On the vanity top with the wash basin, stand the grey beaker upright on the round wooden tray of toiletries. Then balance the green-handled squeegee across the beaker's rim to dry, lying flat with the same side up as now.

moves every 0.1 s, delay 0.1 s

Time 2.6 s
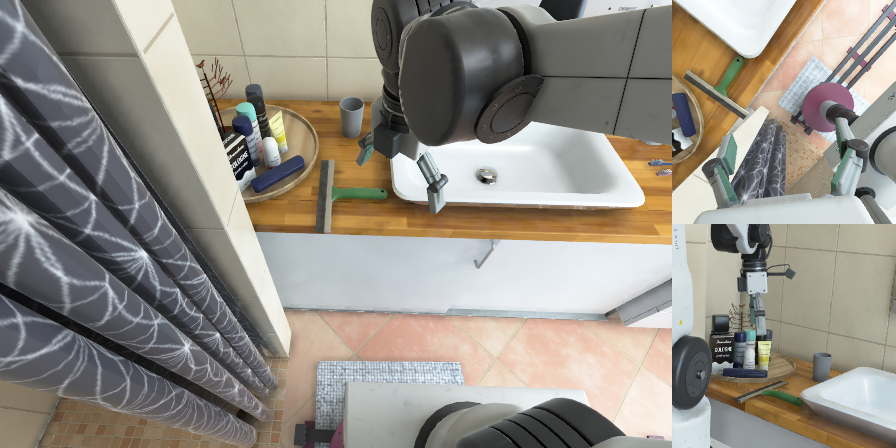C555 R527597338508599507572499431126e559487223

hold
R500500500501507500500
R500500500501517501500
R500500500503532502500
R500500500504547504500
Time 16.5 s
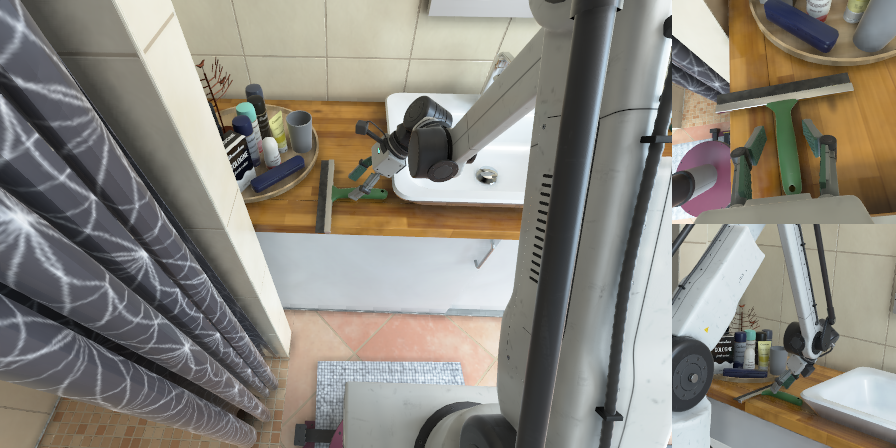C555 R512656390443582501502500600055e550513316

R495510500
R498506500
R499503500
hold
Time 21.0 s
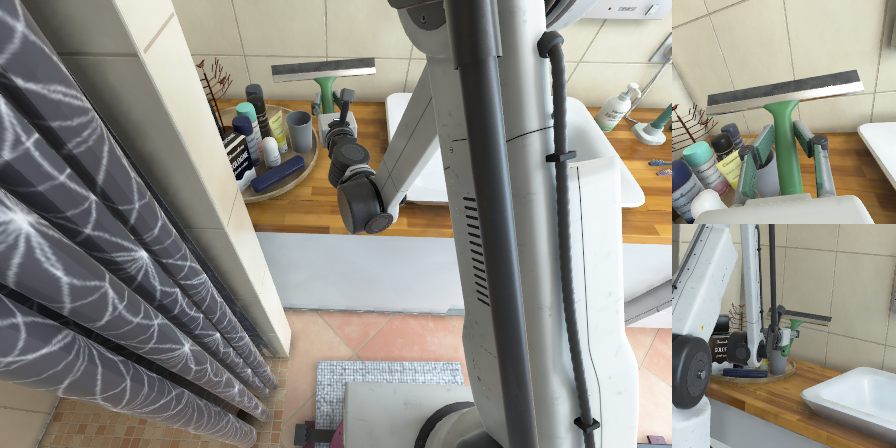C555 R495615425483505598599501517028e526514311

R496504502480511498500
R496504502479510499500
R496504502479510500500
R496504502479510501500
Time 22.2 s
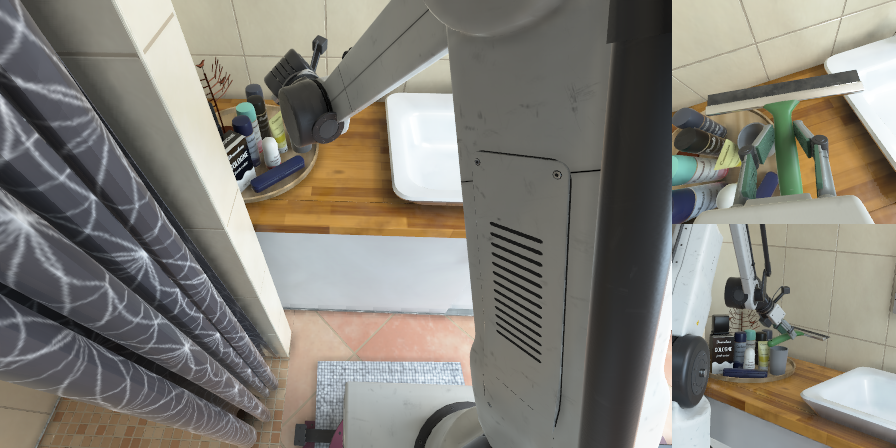C555 R491620427516569571597500478028e525504296

R496502501487510504500
R497501500491507503500
R499501500495504502500
hold
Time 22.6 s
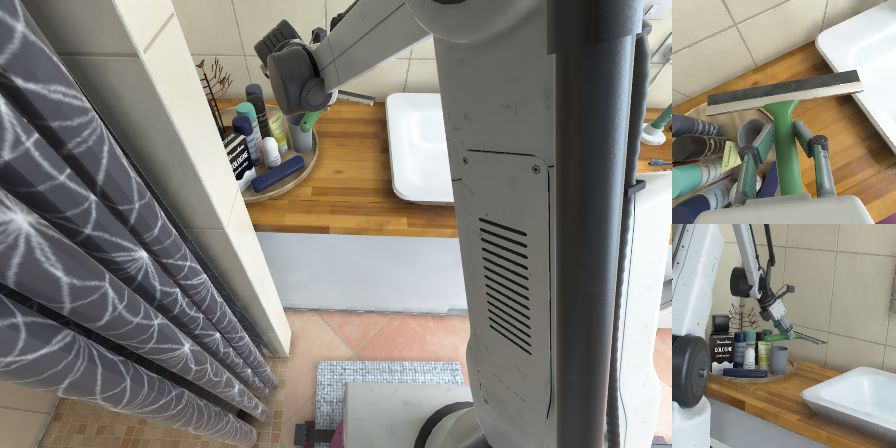C555 R490621428520581555594500465028e524506299

hold
hold
R491502502500501500500
R482504504
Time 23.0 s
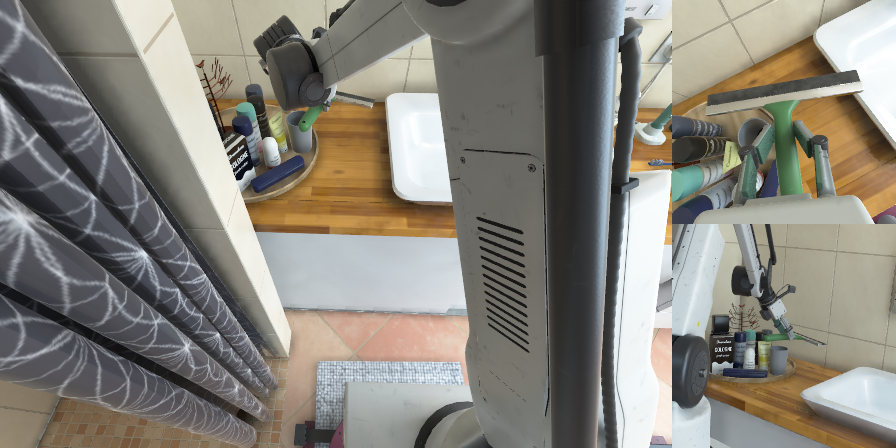C555 R489621428520582554593501464028e524506300

R469507506500502500500
R462510507500502499500
R463513507500503500500
R468516506
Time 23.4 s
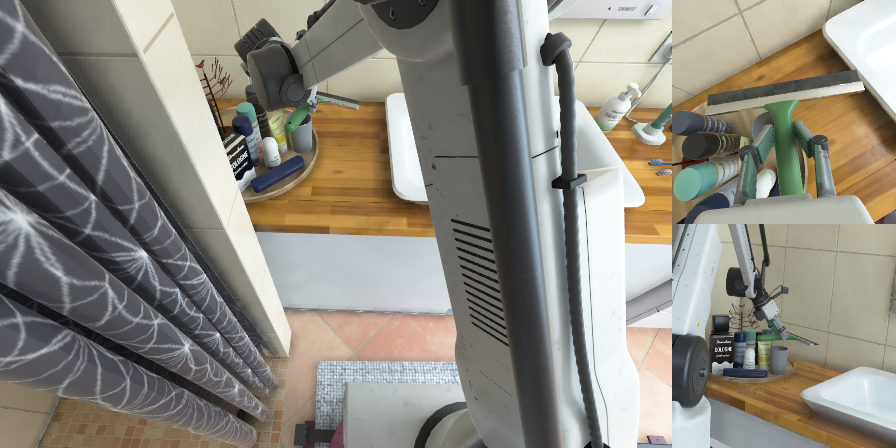C555 R479623430522582553592500462028e519510303

R480519504
R491521502
R497519501500500500500
R499514500
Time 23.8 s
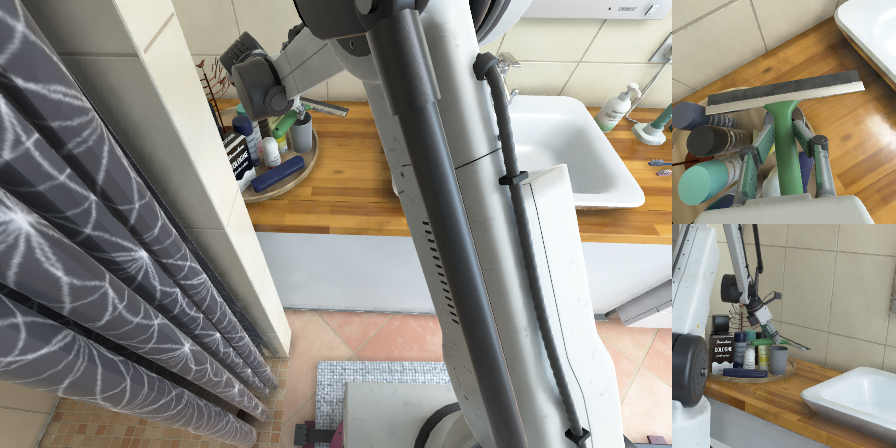C555 R473630431522582553592500460028e514515307

R500508499
R500505499
hold
R500501500
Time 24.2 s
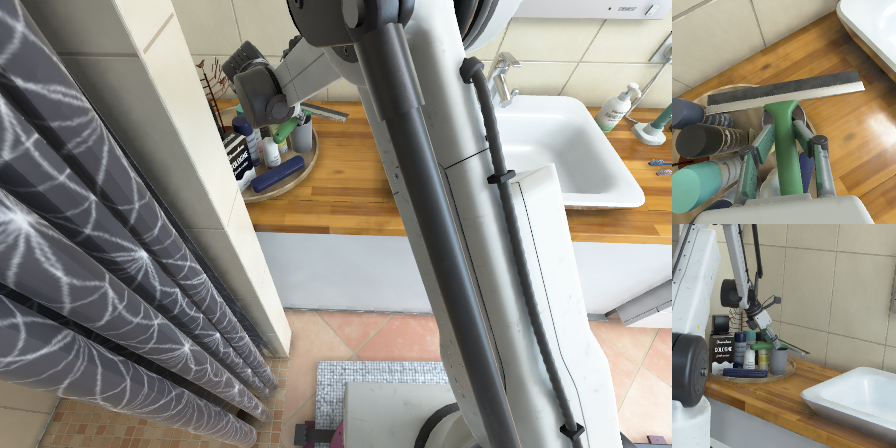C555 R473633431523582553592500460028e513517308

hold
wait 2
R500500500500500500516
hold
hold
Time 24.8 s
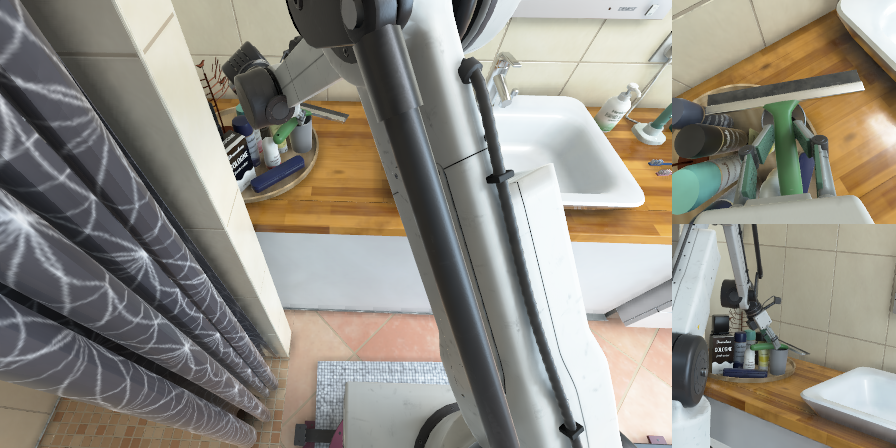C555 R473634431523582553592500460033e513517309

hold
R500498499
R499489498
R499479496500500500508
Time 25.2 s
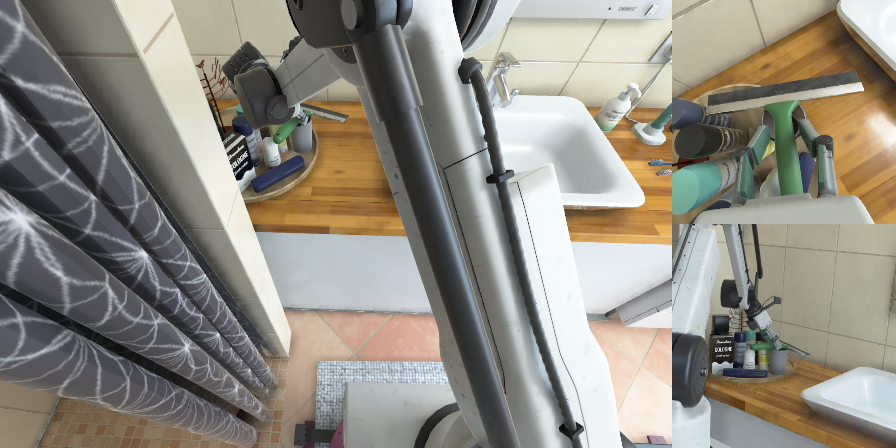C555 R473633431523582553592500460045e513517308

R501469493
R505464490500500500540
R516458484
R526454479500500500540
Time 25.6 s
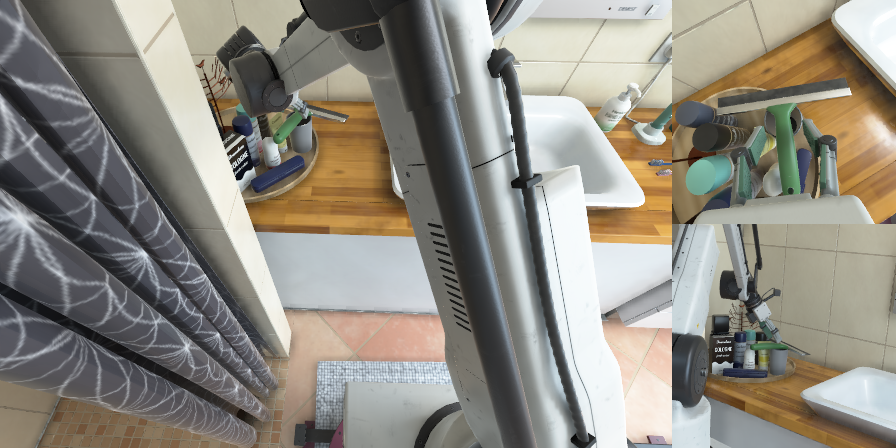C555 R473623429523582553592500460067e517510302

R533452476500500500539
R533455477500500499535
R526465482
R519476487500500499509
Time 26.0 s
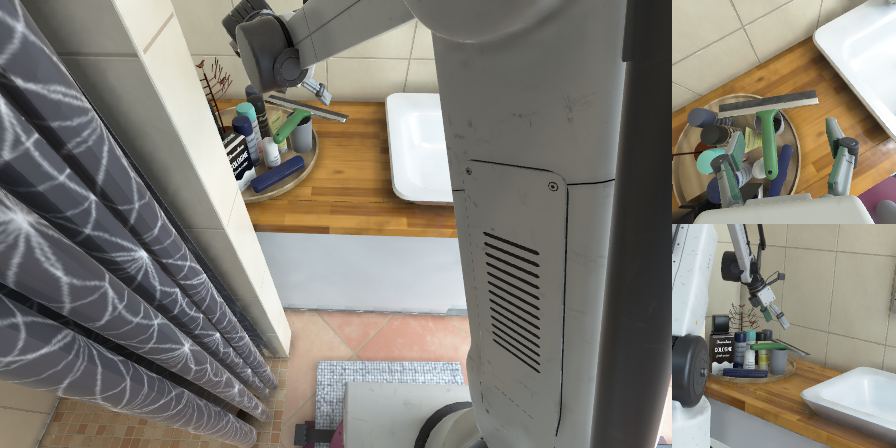C555 R482609422522582553592500461116e524502292

R511486492500500500500
R506492496
hold
hold
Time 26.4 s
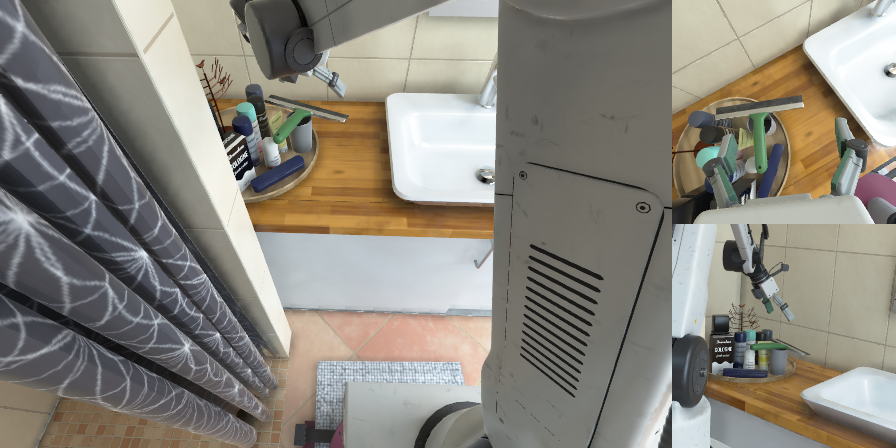C555 R488602418523582553592500461125e528498286

hold
hold
hold
hold
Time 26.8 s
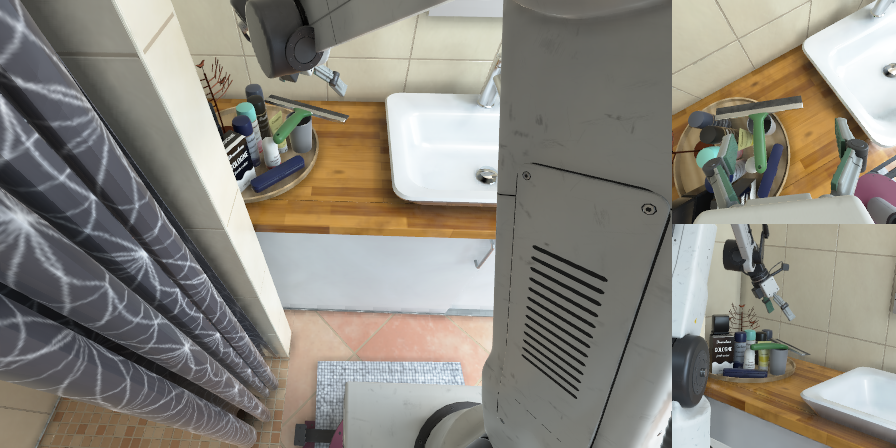C555 R488602418523582553592500461125e528497286

hold
hold
hold
hold
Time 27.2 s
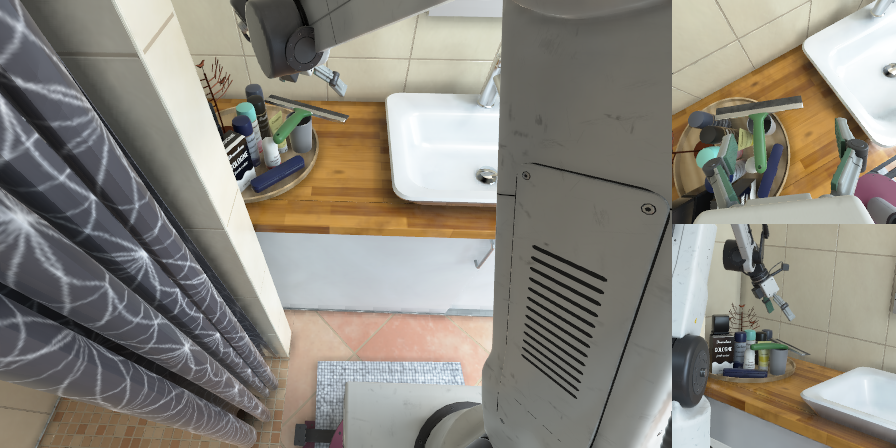C555 R488602418523582553592500461125e528497286

done
